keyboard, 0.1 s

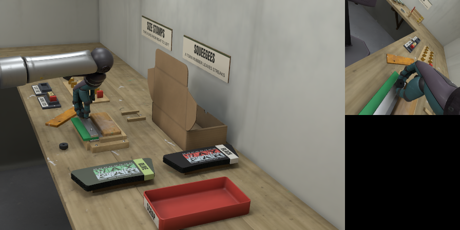R -284 565 1401, 1 100 -1, -60 1 80, 21, tips 14 26 125, 24 62 126, 7 61 126, -10 40 66, -22 39 60. Base. Camera 631, 1 37 93, 100 -4 0

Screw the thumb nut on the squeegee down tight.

> e12 x17 thumb 1 5 -2 index 0 -2 -1 middle 0 -2 -1 ring 0 0 -2
